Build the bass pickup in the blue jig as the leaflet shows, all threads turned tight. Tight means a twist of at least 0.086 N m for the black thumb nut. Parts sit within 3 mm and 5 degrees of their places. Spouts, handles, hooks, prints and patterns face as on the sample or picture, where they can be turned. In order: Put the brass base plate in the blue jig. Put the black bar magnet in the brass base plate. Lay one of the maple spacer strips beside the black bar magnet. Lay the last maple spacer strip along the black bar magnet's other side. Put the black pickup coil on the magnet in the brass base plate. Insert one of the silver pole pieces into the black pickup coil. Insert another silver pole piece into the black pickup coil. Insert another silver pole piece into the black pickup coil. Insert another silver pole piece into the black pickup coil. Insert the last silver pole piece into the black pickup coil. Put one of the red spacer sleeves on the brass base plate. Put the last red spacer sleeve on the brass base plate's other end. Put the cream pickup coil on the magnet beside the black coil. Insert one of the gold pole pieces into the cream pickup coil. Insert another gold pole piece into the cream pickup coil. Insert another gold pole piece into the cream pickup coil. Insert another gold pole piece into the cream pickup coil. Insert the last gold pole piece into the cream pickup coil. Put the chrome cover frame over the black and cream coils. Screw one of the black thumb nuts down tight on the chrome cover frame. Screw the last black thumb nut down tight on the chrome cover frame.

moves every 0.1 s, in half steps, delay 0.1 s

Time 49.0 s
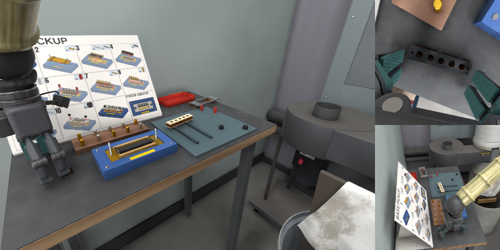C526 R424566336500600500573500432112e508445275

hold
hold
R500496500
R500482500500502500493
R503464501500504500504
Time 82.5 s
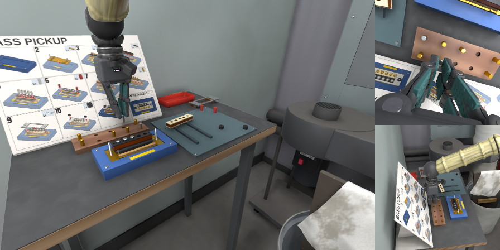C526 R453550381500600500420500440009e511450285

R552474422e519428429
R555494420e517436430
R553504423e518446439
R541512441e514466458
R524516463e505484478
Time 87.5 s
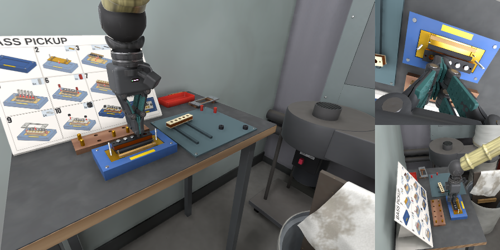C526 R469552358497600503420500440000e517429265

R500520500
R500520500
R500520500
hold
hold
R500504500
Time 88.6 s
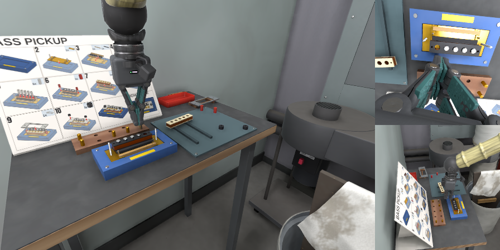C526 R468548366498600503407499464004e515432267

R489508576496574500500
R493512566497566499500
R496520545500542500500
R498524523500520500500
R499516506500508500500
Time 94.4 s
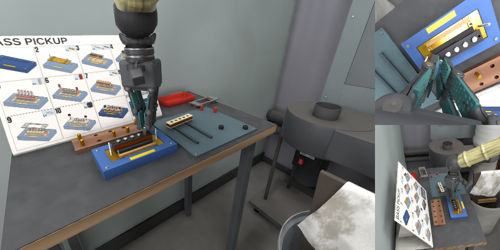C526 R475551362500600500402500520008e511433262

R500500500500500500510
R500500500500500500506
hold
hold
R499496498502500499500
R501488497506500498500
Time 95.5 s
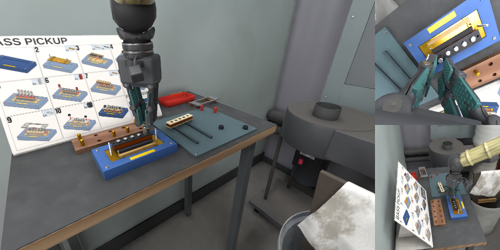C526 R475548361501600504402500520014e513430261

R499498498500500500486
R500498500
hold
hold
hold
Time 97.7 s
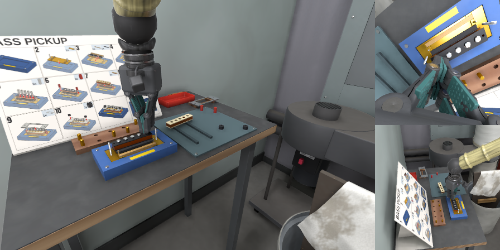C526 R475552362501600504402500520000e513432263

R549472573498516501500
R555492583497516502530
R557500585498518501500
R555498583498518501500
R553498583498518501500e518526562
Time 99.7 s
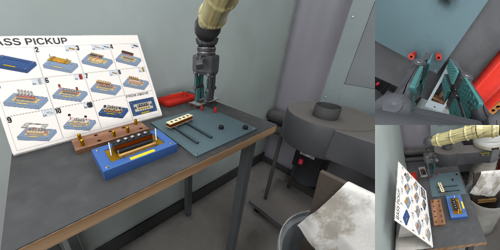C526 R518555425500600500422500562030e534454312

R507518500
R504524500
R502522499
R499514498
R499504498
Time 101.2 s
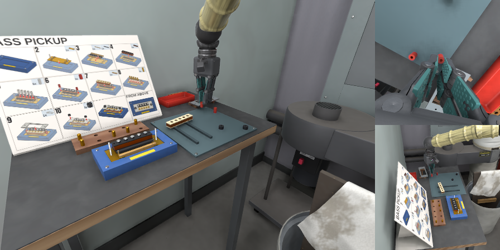C526 R518555425499600500422500563010e534455313

R472436445502506499500
R463456427500508500500
R457478414499510498500
R455492410499510498500
R453498411500510500500
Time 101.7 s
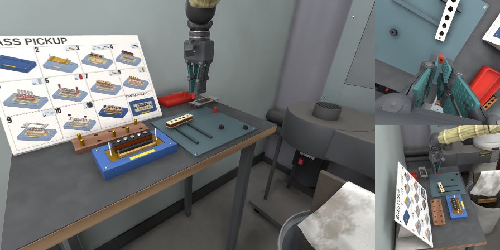C526 R509543406500600501427499568011e528442297

R456498412498512501500e460478426
R456500412497512499500e460482426
R454500413499510498500e465482427
R453498411500510500500e468484423
R455500410500510500500
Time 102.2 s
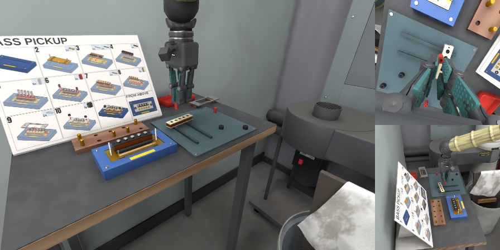C526 R496543382500600501434500575011e517435276

R455502415498510501500
R460506423497510499500e486484445
R471514443e502482470
R483516466500504500500e507488488
R493512485e502498496
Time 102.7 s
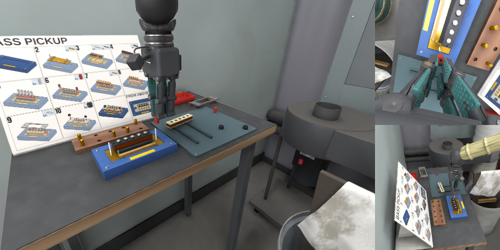C526 R485545363500600501440500580011e512431259

hold
hold
hold
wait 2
R500500500
R501502502
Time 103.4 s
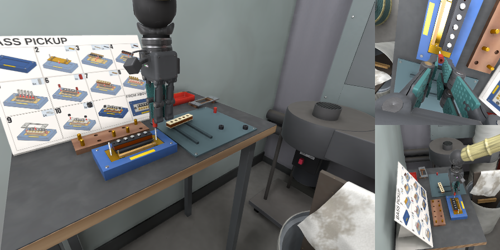C526 R485546362500600500441500581011e512430258

R503506501
R502508499
R499508498
R500510500
R500512500
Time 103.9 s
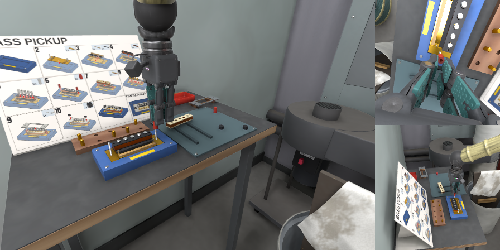C526 R485548362500600500441500581011e512431259

R500510500
R500508500
R500510500
R500510500
R500510500
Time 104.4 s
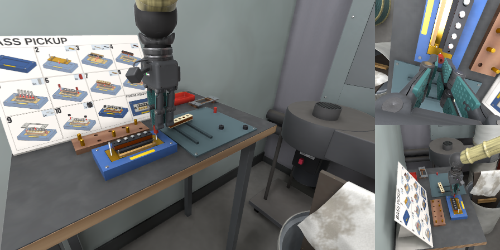C526 R485551362500600500441500581011e511432260

R499510498
R499510498
R500510500
R500508500
R502508499
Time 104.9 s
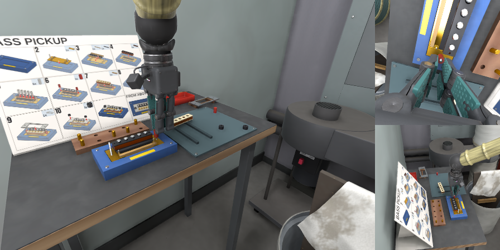C526 R485554362500600500441500581011e511433261

R501510497
R499510498
R498508501
R500504500
hold
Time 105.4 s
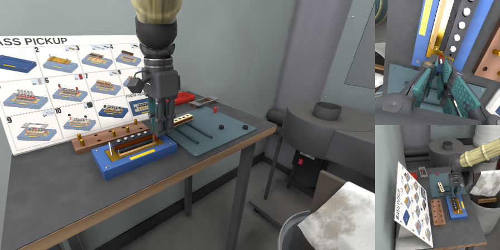C526 R485556362500600500441500580011e510434262

hold
R500500500
hold
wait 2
R500500500500500500510
R500500500500500500506
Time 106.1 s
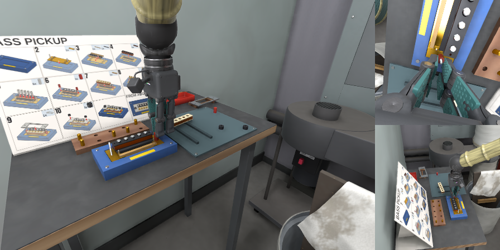C526 R485556362500600500441500581011e510434262

hold
hold
R500494500
R502480503500498500500
R512472516500488500500
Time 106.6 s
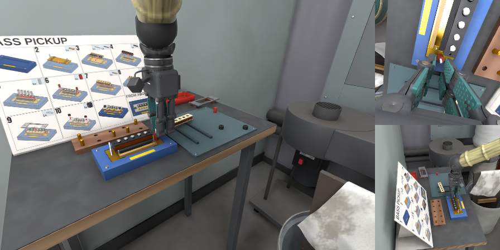C526 R485555362500600500441500580017e511434262

R534476545500470500500
R548488571500454500513
R557496585497448499500
R557498585499446498500
R558498584502444499500
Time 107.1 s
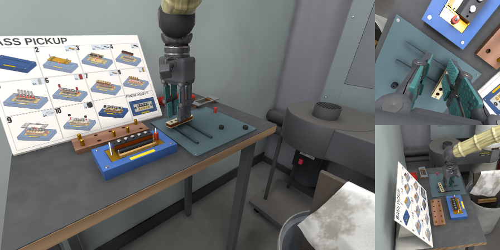C526 R496551379500600499416500554030e522431276

R558498584501444502500
R558498587500444500500e562514579
R557500585500446500500
R554500584502446499500
R555500583502446499500
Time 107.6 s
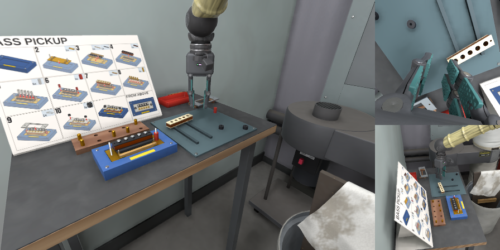C526 R512551402500600499400500504030e540434298

R555504579500448500500
R546512568501456502500
R530518547503470501500
R515516524502482499500
R504508507
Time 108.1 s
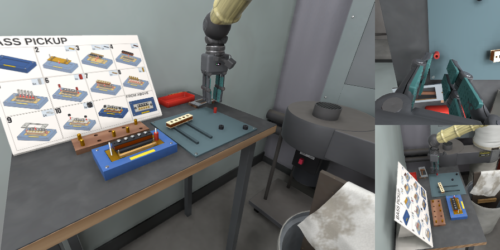C526 R525554420500600500406500465030e555442315

hold
hold
hold
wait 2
R498498497
hold
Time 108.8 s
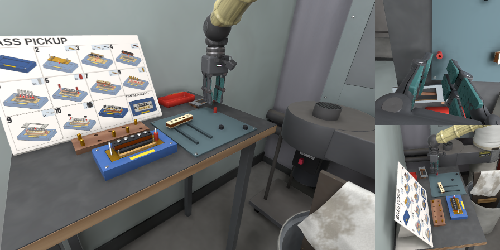C526 R525555420500600500407500463030e556443316

hold
hold
R503510501500500500494
R504520502
R503524501
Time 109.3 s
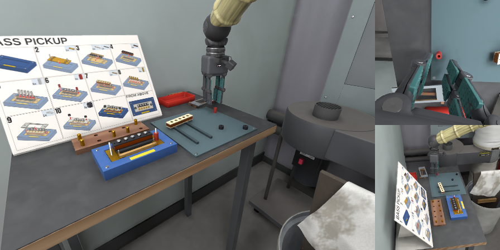C526 R525555420500600500407500463030e556443316

R502522499
R501512497
R499504498
R500500500501500502485
hold
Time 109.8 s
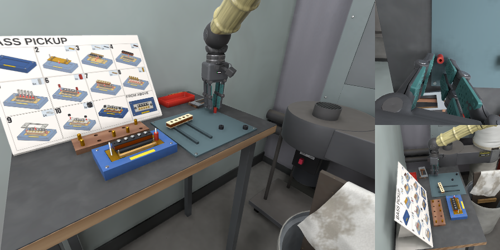C526 R525560420500600500407500463024e555445318

hold
R499496498
R499480498500500500496
R497458495500498500504
R488434481500490500500
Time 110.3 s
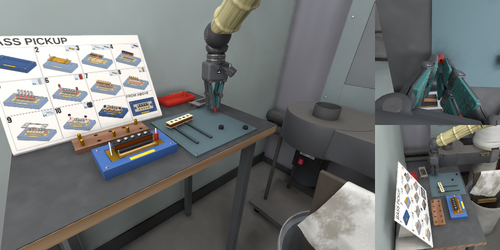C526 R525559421500600500407500463011e556444318

R475422468499482498500
R458434449499470498500
R444460431499458498500
R435482425500452500500
R433492422500452500500e487468461
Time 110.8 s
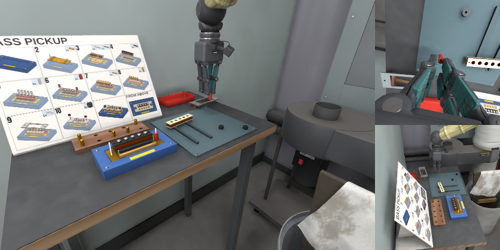C526 R517543410500600500418500443011e557433308

R433498422500452500500
R432500420500450500500
R432500420497450499500
R433500422497450499500
R433500422498450501500
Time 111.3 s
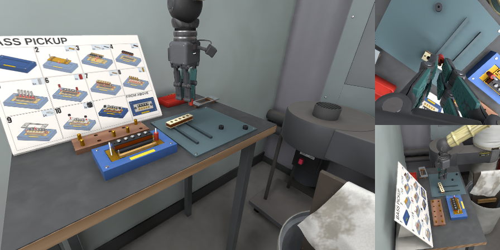C526 R498542389500600501453501412011e554426298

R433500422500450500500
R432498420500450500500
R432498420498452501500
R433500422498452501500
R434500423500450500500
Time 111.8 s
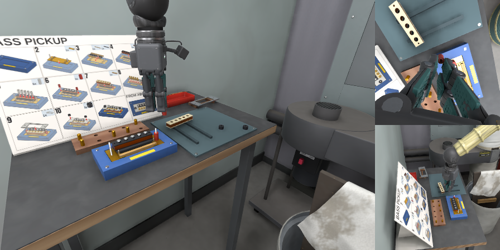C526 R479542367500600500499500400011e551422292

R433502422500450500500
R432502420498452501500
R434504423497452499500
R440506432497456499500
R456512450500468500500
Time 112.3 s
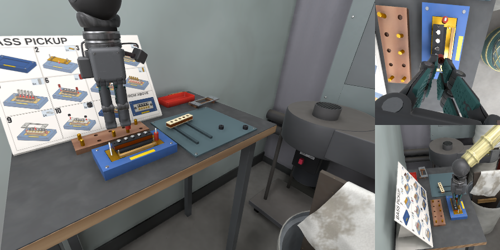C526 R460543346500600500545500411011e546422289

R475516468500482500500
R489512486498492501500
hold
hold
hold
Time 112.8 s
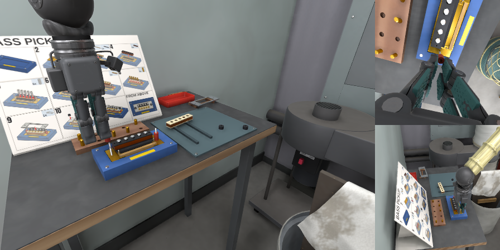C526 R453545338500600500559500420011e543424289

hold
R501500502
R503504501
R503506501
R500508500
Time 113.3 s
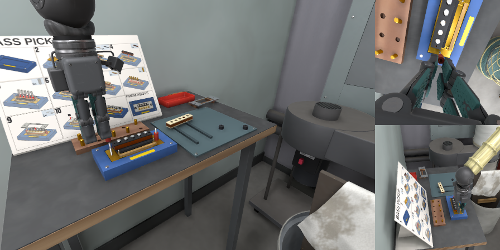C526 R454546338500600500559500420011e543424289

R500510500
R500510500
R500510500
R499510498
R501510497
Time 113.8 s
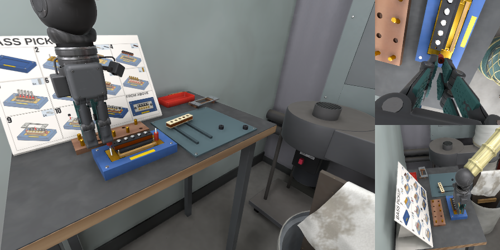C526 R454548338500600500559500419011e542425289

R502510499
R500510500
R500510500
R500510500
R500510500
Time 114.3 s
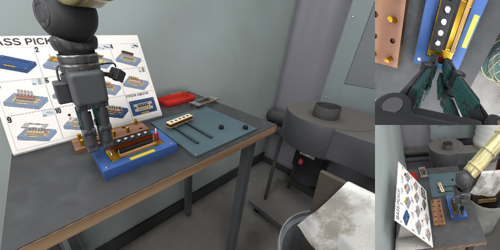C526 R454551338500600500559500419011e541426290

R499510498
R499510498
R500508500
R500508500
R500508500
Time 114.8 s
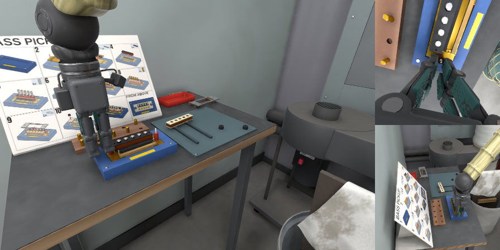C526 R454554338500600500559500419011e540427291

R500506500
hold
hold
R500502500500500500510
R500502500500500500506
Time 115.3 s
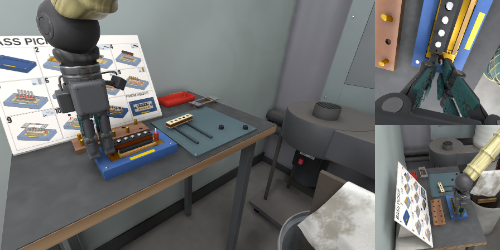C526 R454555338500600500559500419011e540428291

hold
hold
R501490497
R501474497
R508458509501508502500e514480484
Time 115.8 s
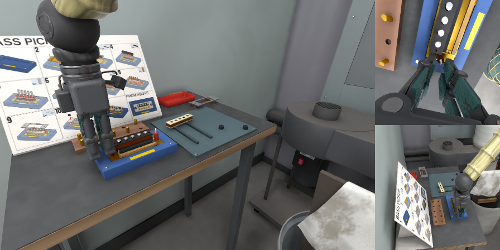C526 R454554338500600500559500419017e540427291

R524446527500522500500
R542452544500538500500
R558472561500552500500
R565490568500558500540
R564496571500560500540
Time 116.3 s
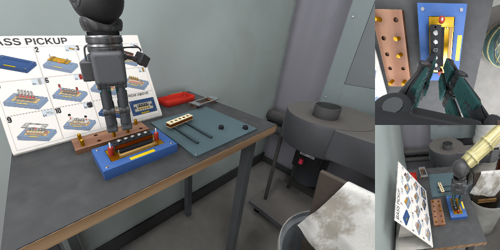C526 R464544349500600500530500405017e546422288

R566498570502562499540
R567498571502562499540
R567498571500560500540
R567498571500560500540
R566504570502560499532
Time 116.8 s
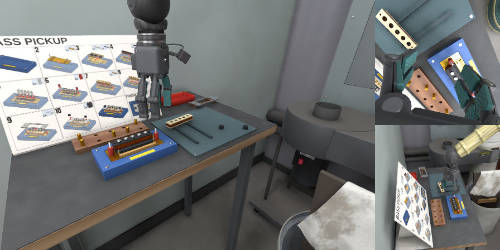C526 R483544369499600499472499404091e549422290

R563512569502560499500
R556530562502552499500
R546552549502542499500
R529560531502528499500
R511550514
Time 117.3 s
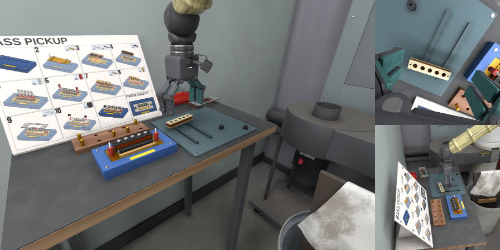C526 R498552385500600500430500429112e548427296

R501530502501502502500
R501512497
hold
hold
hold
R500508500
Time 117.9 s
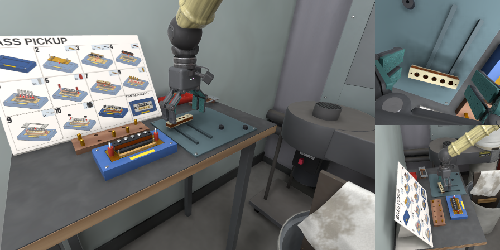C526 R499558386499600500428500430112e547430299

R498516501
R498520501
R497516499
R499508498
R499504498
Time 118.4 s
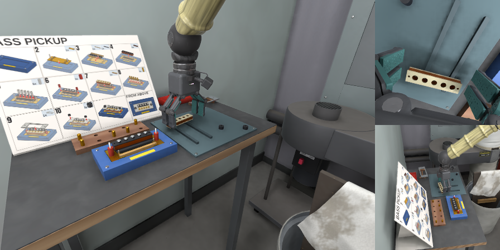C526 R499562387499600500428500430112e546432301

R502502499500500500480
hold
R500498500
hold
R499496498
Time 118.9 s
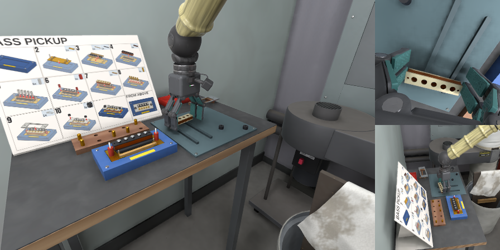C526 R499563387499600500428499430097e546433301

R499482498502500499493
R498464494502500499504
R488444477500502500500
R478434457500504500500
R465448437499504498500e480464439
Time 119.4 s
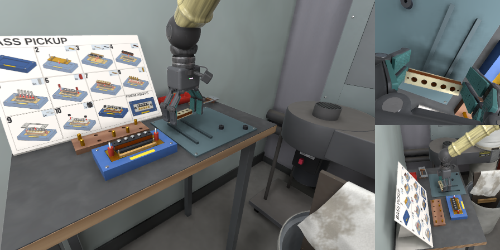C526 R498556385500600500428500431097e546429297

R457468421499506498500e471470436
R452488414500508500500e469476437
R453496416500508500500
R453500416498508501500
R451500415498506501500
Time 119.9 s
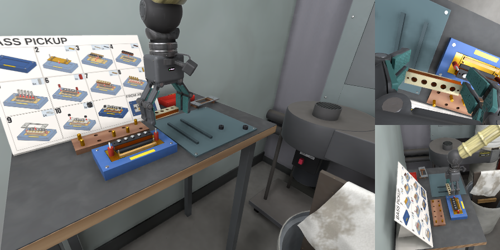C526 R486548364500600501424501435097e539421280

R453504416500506500500
R459510424500506500500
R472520452
R489526479498502501500
R497520495
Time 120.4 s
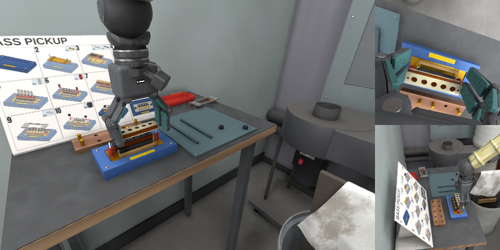C526 R475550344500600501420501440097e531419267

hold
hold
hold
hold
hold
R503500501
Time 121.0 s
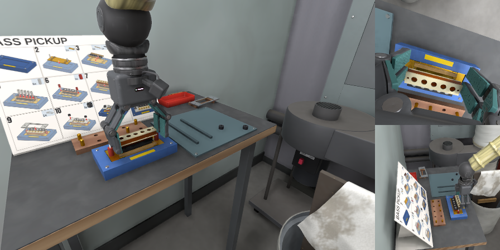C526 R474553343500600500420500440097e531419267

hold
hold
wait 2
R499500498
R497504499
R497506499
